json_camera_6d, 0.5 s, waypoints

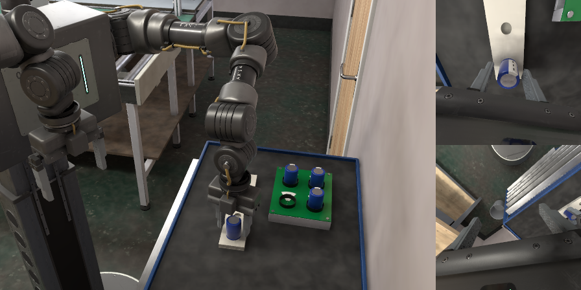R -270 62 850, 1 82 57, 64 -44 63, 110. L 37 190 1046, 0 82 58, 89 26 -37, 54. Base. Camera 799, -1 -82 -57
{"right": {"position": [-0.270, 0.062, 0.850], "rotation": [-0.768, -0.363, 0.528, 0.641, -0.444, 0.627], "gripper": 0.110}, "left": {"position": [0.037, 0.190, 1.046], "rotation": [0.450, -0.515, 0.730, 0.893, 0.258, -0.369], "gripper": 0.054}, "base": [0.000, 0.000, 0.000]}

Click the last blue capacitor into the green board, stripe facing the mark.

{"right": {"position": [-0.270, 0.062, 0.850], "rotation": [-0.768, -0.363, 0.528, 0.640, -0.444, 0.627], "gripper": 0.110}, "left": {"position": [0.037, 0.191, 1.046], "rotation": [0.450, -0.515, 0.730, 0.893, 0.258, -0.369], "gripper": 0.000}, "base": [0.000, 0.000, 0.000]}
